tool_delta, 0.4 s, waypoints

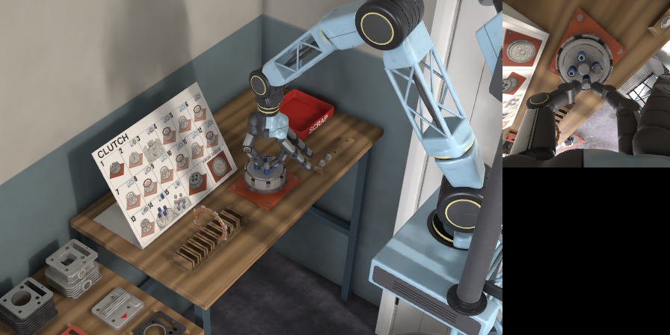R 56 1369 1648, 0 100 0, 100 0 -9, 15, tips 0 -20 176, 30 122 159, 0 18 178, -30 122 159. Base. Camera 1486, 1 65 76, 100 -1 0

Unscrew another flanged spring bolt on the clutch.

R500501503500500501501t500500500i500502498m500500500r500503497 B500500500
